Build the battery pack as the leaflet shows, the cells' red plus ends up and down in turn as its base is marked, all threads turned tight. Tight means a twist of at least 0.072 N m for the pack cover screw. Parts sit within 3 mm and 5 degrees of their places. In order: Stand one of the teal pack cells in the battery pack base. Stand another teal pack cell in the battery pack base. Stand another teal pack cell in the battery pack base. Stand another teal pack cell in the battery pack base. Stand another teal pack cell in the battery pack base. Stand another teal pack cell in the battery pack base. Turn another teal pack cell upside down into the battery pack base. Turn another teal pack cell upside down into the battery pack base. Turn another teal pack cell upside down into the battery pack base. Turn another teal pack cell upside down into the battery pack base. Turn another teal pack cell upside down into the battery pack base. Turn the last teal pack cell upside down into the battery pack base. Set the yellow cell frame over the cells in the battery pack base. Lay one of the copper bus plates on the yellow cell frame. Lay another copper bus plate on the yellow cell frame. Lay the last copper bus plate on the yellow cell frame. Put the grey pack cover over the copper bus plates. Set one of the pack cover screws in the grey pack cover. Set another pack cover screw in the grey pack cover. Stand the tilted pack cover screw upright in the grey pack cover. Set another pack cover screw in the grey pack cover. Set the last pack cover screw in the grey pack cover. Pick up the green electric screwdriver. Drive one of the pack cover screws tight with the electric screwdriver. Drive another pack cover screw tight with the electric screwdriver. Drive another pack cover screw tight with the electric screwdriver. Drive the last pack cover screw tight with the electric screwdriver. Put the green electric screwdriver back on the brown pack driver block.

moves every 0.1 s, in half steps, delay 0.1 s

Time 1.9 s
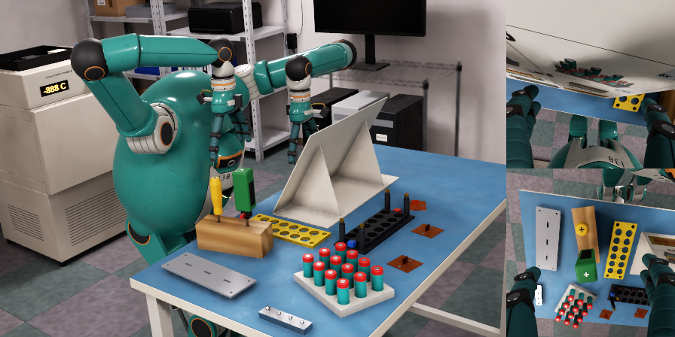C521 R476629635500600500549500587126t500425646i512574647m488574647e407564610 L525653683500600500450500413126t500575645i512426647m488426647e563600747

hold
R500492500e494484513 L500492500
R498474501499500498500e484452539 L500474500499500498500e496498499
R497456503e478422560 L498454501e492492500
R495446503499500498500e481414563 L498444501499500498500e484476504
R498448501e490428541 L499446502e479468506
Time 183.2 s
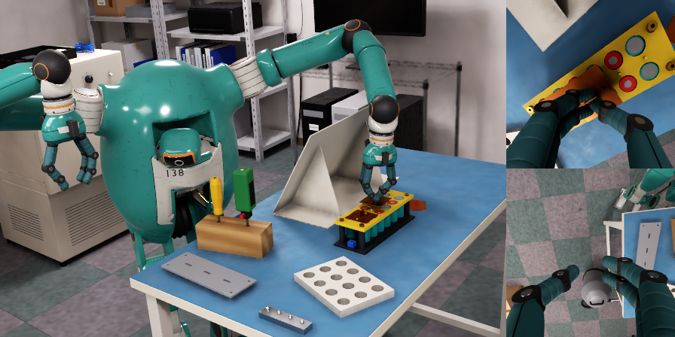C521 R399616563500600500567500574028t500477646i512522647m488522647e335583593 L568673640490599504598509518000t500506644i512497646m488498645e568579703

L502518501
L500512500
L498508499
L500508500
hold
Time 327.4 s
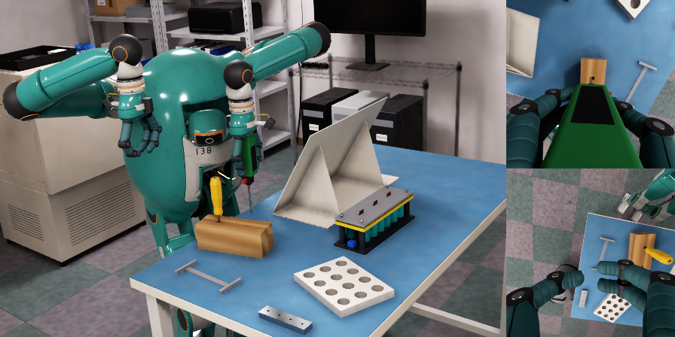C521 R430617596500600500542500591014t500484629i512515631m488515631e362585615 L488641629500600500457500410036t500527645i512474647m488474646e537576684

L606494508
L604496509
L602496513e551500546
L600498521e548498549
L598498529e547500553
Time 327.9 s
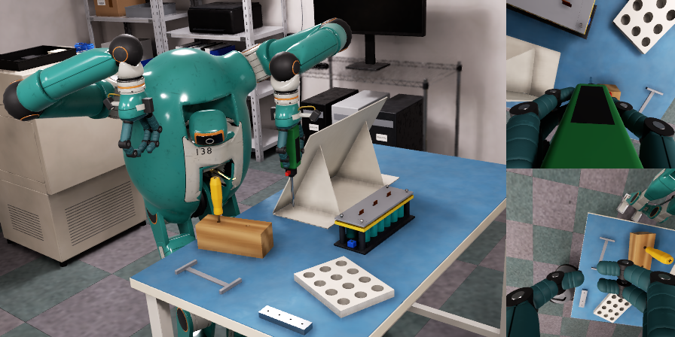C521 R430617596500600500542500591014t500484629i512515631m488515631e362585615 L516640632500600500457500410036t500527645i512474647m488474646e552576695

L599496533
L596498536
L593498538
L595496538
L594496542
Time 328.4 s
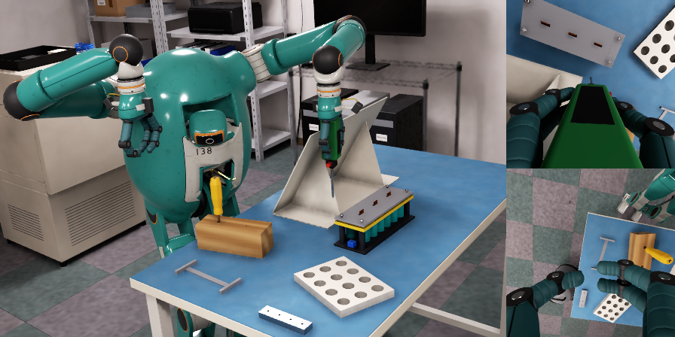C521 R430617596500600500542500591014t500484629i512515631m488515631e362585615 L546639643500600500457500410036t500527645i512474647m488474646e566578714

L590496547
L586498554
L585498560e522498569
L580498563e518496568
L578496562e514500567
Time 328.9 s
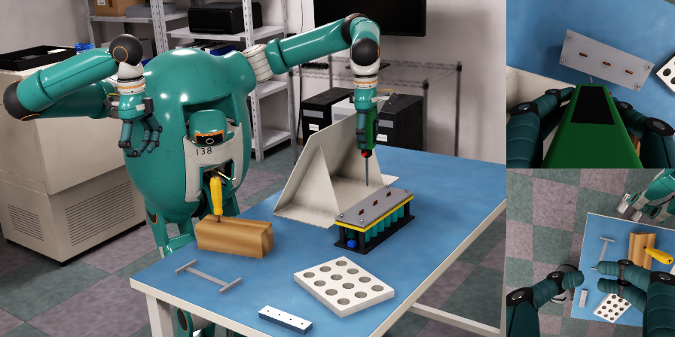C521 R430617596500600500542500591014t500484629i512515631m488515631e362585615 L567639656500600500457500410036t500527645i512474647m488474646e572579728

L567496557e511502555
L550494542e507502542
L532502526e503502524
hold
L502496501
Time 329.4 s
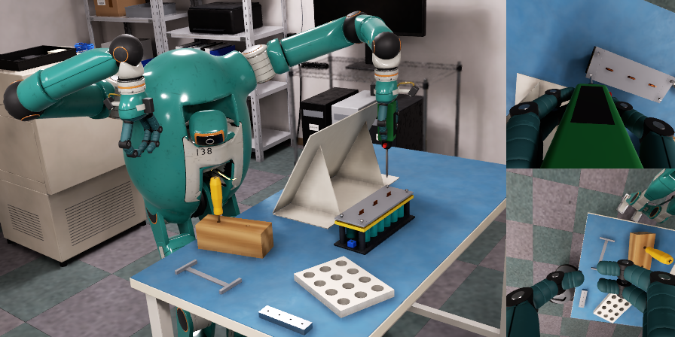C521 R430616596500600500542500591014t500484629i512515631m488515631e362585615 L581639667500600500457500410036t500527645i512474647m488474646e575579742

hold
hold
L498510499
L496522499
L498524499
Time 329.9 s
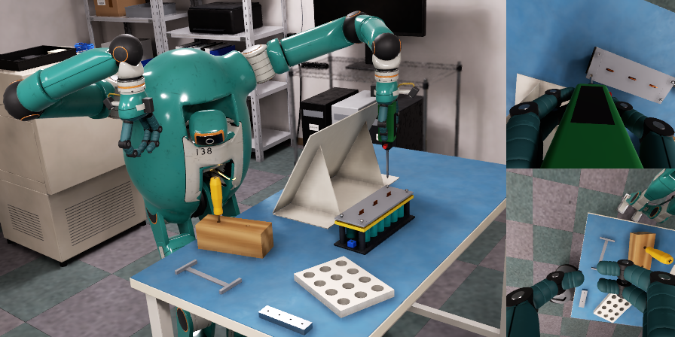C521 R430617596500600500542500591014t500484629i512515631m488515631e362585615 L581641667500600501457500410036t500527645i512474647m488474646e575579741

L498520499
L498518499
L500516500
L500514500
L500518500
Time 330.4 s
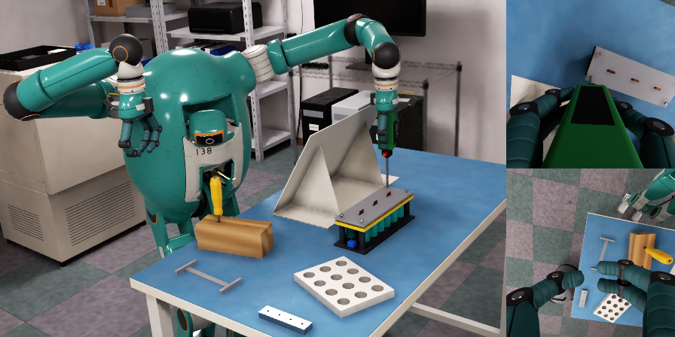C521 R430616596500600500542500591014t500484629i512515631m488515631e362585615 L581645667500600500457500410036t500527645i512474646m488474646e576581741

L500520500
hold
L501518502
hold
L501518502500500500500
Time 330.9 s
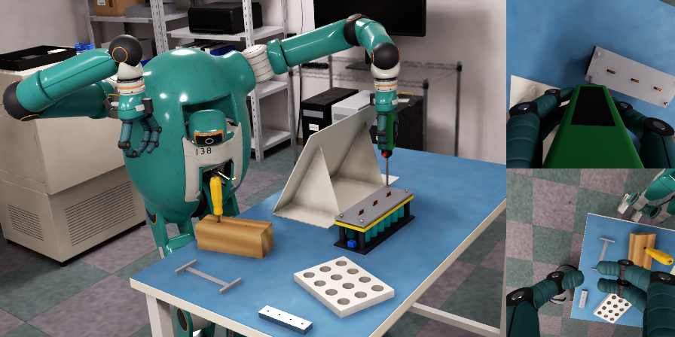C521 R429617596500600500542500591014t500484629i512515631m488515631e362585615 L581646667500600500457500410036t500527645i512474646m488474646e576581741

hold
hold
hold
hold
L502518501
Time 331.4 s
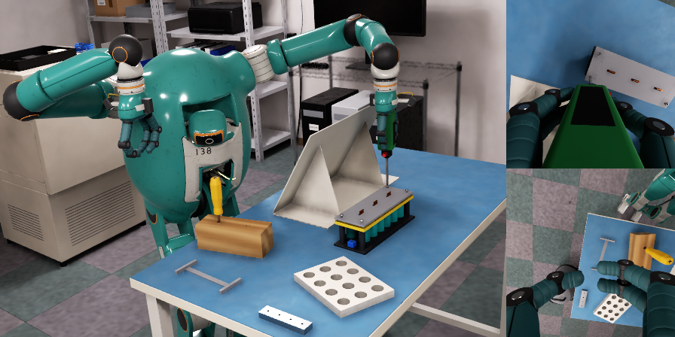C521 R429617596500600500542500591014t500484629i512515631m488515631e362585615 L581646667501600500457500410036t500527645i512474646m488474646e576581741

hold
hold
hold
hold
hold
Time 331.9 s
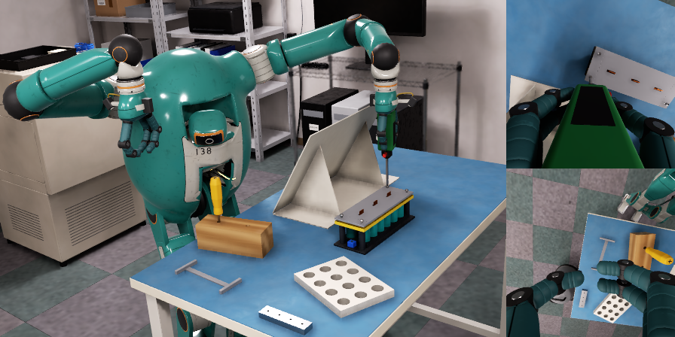C521 R429617596500600500542500591014t500484629i512515631m488515631e362585615 L581646667501600500457500410036t500527645i512474646m488474646e576582741

hold
L501516502
hold
hold
L502516501
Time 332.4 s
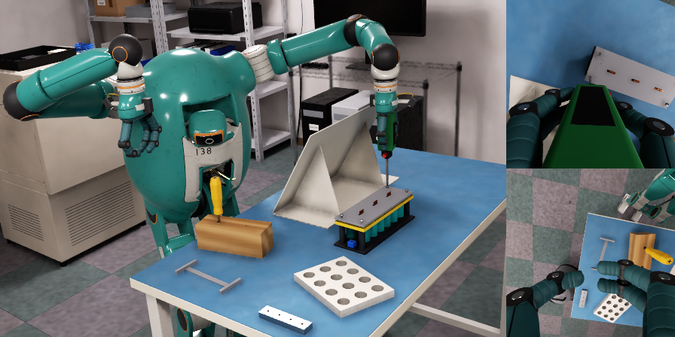C521 R429617596500600500542500591014t500484629i512515631m488515631e362585615 L581646667501600500457500410036t500527645i512474646m488474646e576582741

hold
hold
hold
L501516502
hold
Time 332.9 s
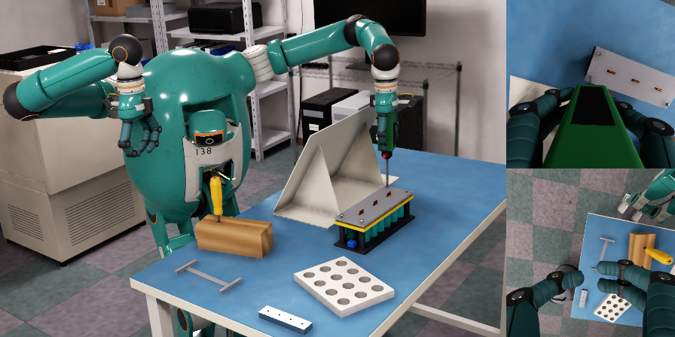C521 R429617596500600500542500591014t500484629i512515631m488515631e362585615 L581647667500600500457500410036t500527645i512474646m488474646e576582741

hold
hold
hold
hold
hold
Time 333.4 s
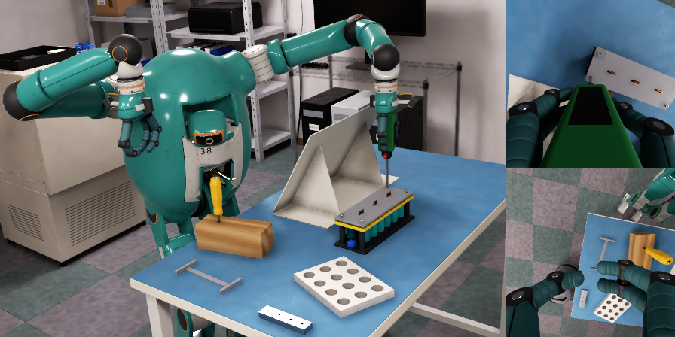C521 R430617596500600500542500591014t500484629i512515631m488515631e362585615 L581647667500600500459500409036t500527645i512473646m488474646e576582741

hold
hold
L500516500
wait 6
L501514502502504501500
L501510502502496501500
L501506502502490501500
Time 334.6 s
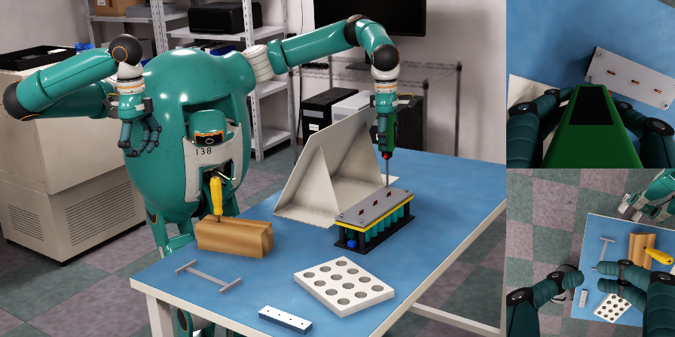C521 R429617596500600500542500591014t500484629i512515631m488515631e362585615 L581647667500600500459500409036t500527645i512473646m488474646e576582741

L499500502500488500500
L500496500500486500500
L500490500500490500500
L500484500
hold
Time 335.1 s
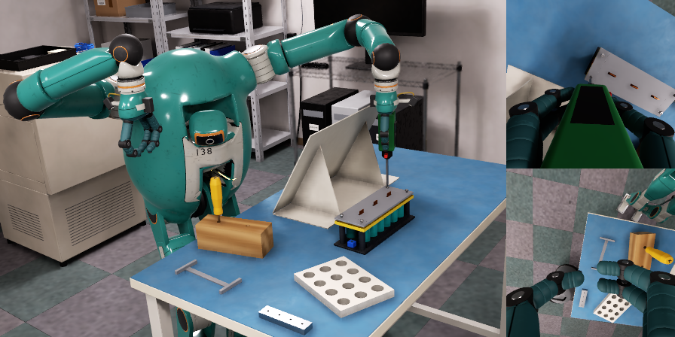C521 R430616596500600500542500591014t500484629i512515631m488515631e362585615 L581646667500600500470500405036t500527645i512474646m488474646e576581741

L500496500
hold
hold
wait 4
L500482500
L506464495
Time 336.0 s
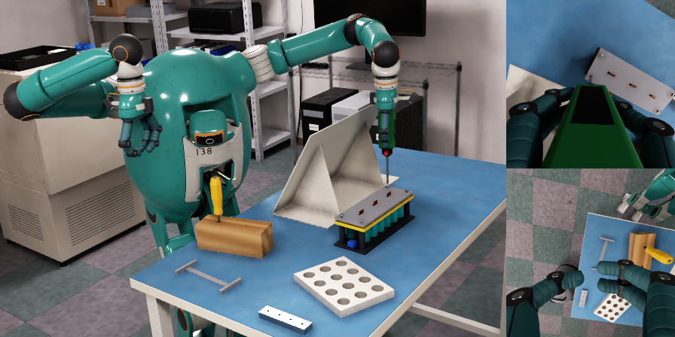C521 R430616596500600500542500591014t500484629i512515631m488515631e362585615 L581644667500600500470500405036t500527645i512474646m488474646e575580741

L529466473
L549482454
L549494454
L537498465
L520498483
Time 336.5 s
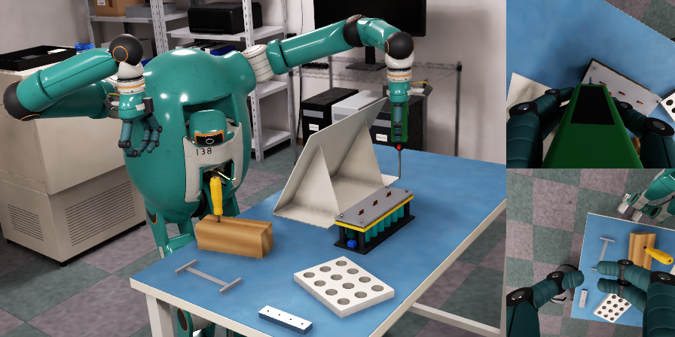C521 R430617595500600500542500591014t500484629i512515631m488515631e362585615 L590639658500600501470500405036t500527645i512474646m488474646e574581730

hold
hold
hold
L502512501
L502524499
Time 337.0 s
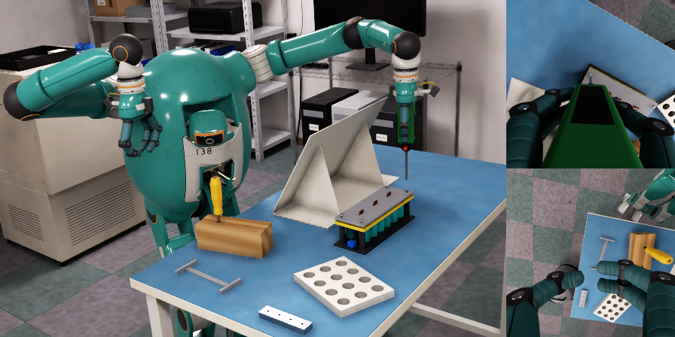C521 R430616596500600500542500591014t500484629i512515631m488515631e362585615 L592639657500600500470500405036t500527645i512474646m488474646e574582729

L501528498e501504498
L500522500
L500518500
L500516500
L500516500
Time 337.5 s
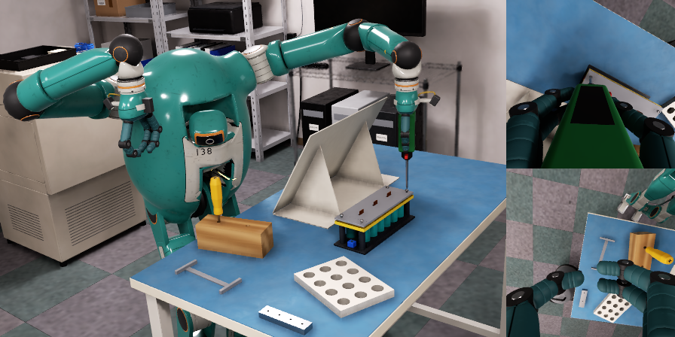C521 R430617596500600500542500591014t500484629i512515631m488515631e362585615 L592645657500600500470500405036t500527645i512474646m488474646e574583729

L500518500
L500520500
hold
L502520501
hold
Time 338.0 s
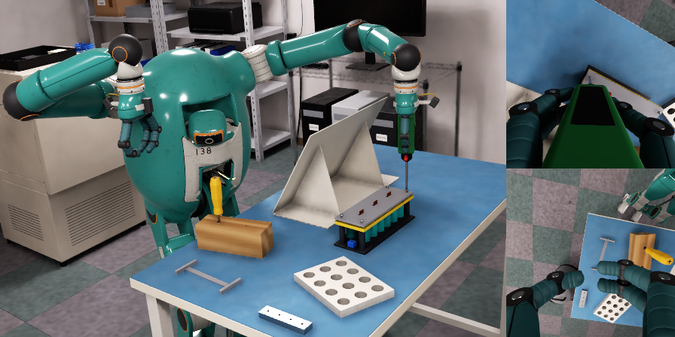C521 R429617596500600500542500591014t500484629i512515631m488515631e362585615 L592646657501600500470500405036t500527645i512474646m488474646e574584729

hold
hold
hold
hold
hold
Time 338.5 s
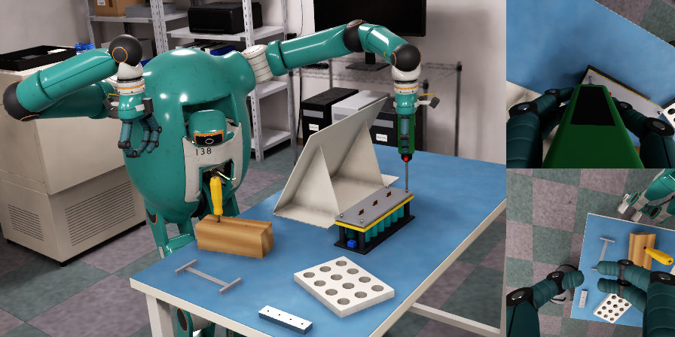C521 R429617596500600500542500591014t500484629i512515631m488515631e362585615 L592646657501600500470500405036t500527645i512474646m488474646e574584729

hold
hold
L501518502
hold
hold
